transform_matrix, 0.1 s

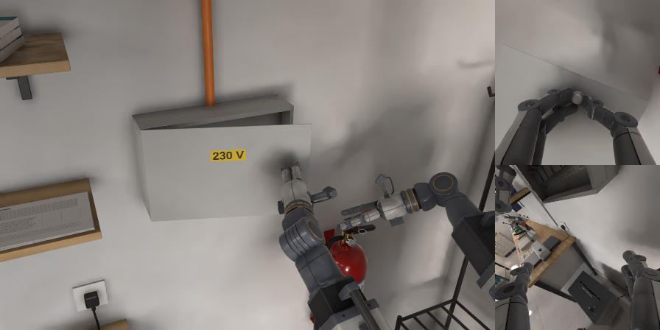R 647 -45 1176, 45 78 -44, 68 -61 -40, 126, tips 0 -75 146, 12 74 147, -12 74 147. L 682 88 1317, 91 -42 -1, -14 -29 -95, 4, tips 0 12 145, 12 -13 146, -12 -6 144. Camera -118 549 1833, 81 -35 -47, -39 -92 0
right matrix: 0.580 0.681 0.447 0.647 0.121 -0.614 0.780 -0.045 0.806 -0.398 -0.439 1.176; gripper: 0.126; thumb: 0.000 -0.075 0.146; index: 0.012 0.074 0.147; middle: -0.012 0.074 0.147
left matrix: -0.400 -0.144 0.905 0.682 -0.857 -0.291 -0.425 0.088 0.325 -0.946 -0.007 1.317; gripper: 0.004; thumb: 0.000 0.012 0.145; index: 0.012 -0.013 0.146; middle: -0.012 -0.006 0.144

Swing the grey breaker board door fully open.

right matrix: 0.579 0.681 0.448 0.647 0.122 -0.615 0.779 -0.045 0.806 -0.397 -0.439 1.176
left matrix: -0.510 -0.174 0.842 0.646 -0.796 -0.273 -0.539 0.107 0.324 -0.946 0.001 1.318; gripper: 0.000; thumb: 0.000 0.004 0.142; index: 0.012 -0.008 0.144; middle: -0.012 -0.007 0.144
